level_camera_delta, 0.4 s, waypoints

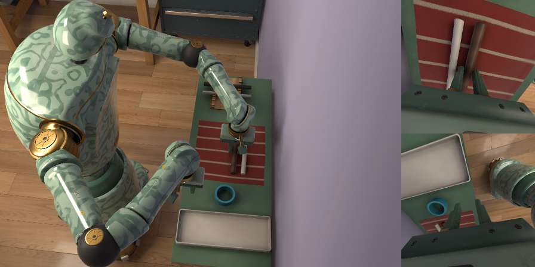R -43 1026 511, 1 100 8, -99 0 12, 33. L 125 1117 708, -1 100 1, -99 -1 13, 22. Base. Camera 1133, 0 82 57, 100 0 0

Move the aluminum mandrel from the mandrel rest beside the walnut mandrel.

R500500500500500500500 L500471504500497500500 B500500500
